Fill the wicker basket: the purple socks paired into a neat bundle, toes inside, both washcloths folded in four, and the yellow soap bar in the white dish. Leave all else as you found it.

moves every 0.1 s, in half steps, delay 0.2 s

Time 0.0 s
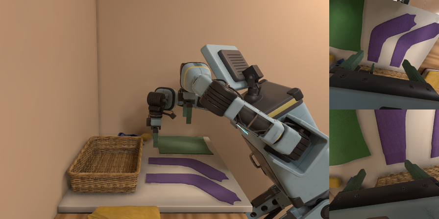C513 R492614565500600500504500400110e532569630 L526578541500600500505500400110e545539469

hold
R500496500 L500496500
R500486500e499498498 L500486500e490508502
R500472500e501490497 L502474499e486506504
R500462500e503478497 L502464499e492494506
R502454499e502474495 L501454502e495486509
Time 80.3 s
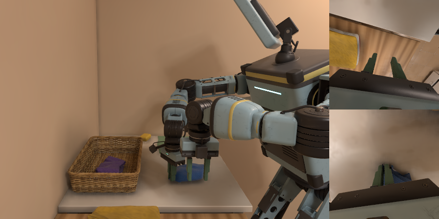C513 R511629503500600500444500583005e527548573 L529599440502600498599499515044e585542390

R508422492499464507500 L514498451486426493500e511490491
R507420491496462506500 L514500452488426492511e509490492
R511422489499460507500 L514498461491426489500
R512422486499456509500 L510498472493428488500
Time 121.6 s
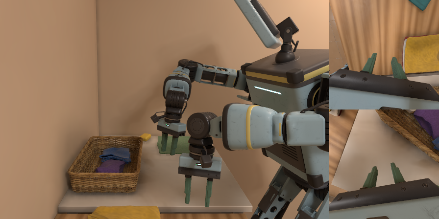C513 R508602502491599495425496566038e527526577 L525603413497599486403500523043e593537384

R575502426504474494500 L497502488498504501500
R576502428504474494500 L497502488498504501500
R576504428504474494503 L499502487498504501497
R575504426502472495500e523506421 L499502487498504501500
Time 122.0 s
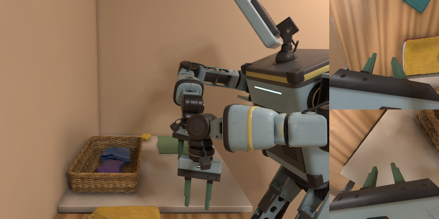C513 R525603486495600498413497549038e528527561 L525604410497599485403501526043e593537383

R569504433503474497500 L500502489498504501500
R544502460501484497500 L499500494
hold
hold
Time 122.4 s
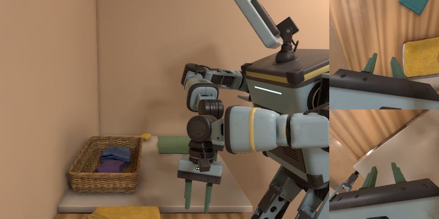C513 R541604470499600500405499530041e533529544 L525604408496599483404501528040e594537383

R498500501
hold
hold
R499498498
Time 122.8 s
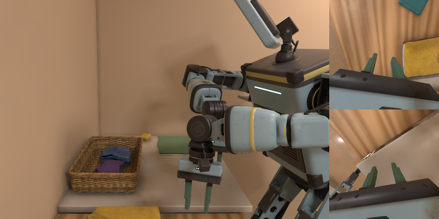C513 R542604469500600500404500528041e534530542 L524604408496598483404501529040e594537383

hold
hold
hold
B500500498
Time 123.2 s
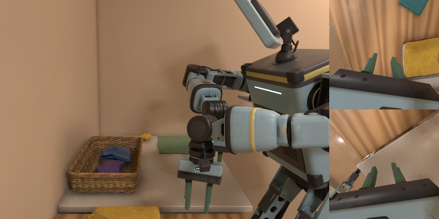C513 R542604468500600500404500528041e534529542 L525604407495598483404500529040e594537383

B500500493
B499501485
B499501476
B499501468
B499501461
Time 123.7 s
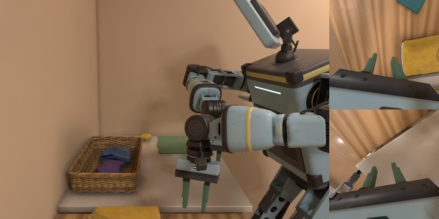C513 R542604470500600500405500530041e534529544 L522604410495598483405500531040e592537384

B499502454
B499502447
B498502441
B498502435
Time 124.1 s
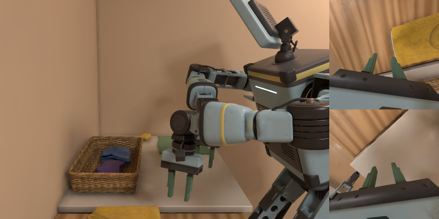C513 R537604481500600499409500541041e539529556 L511604424493598484409501542040e577537389

B498502431
B498502427
B498503423
B497503421
